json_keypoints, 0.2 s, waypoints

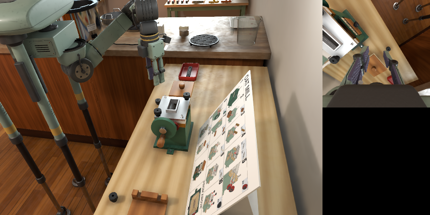R 589 -114 186, 0 -1 -100, -71 70 -1, 39. Base. Camera 750 -908 645, -15 79 -60, 99 12 -9
{"arm": {"points": [588.2, -112.9, 305.7, 609.6, -134.4, 185.9, 567.8, -93.1, 185.5]}, "base": [0.0, 0.0, 0.000]}

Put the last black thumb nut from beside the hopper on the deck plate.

{"arm": {"points": [582.9, -80.5, 289.2, 610.8, -89.5, 169.2, 555.0, -71.1, 169.2]}}
